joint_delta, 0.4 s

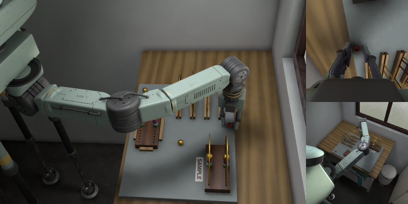R joints 4 99 -98 61 -78 88 -47, 816 285 45, 0 0 -100, -98 -21 0, 34. Torso joints 555. Base. Camera 1046 -574 1126, -36 57 -74, 90 43 -10

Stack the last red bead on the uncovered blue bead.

R502495497505497494502476
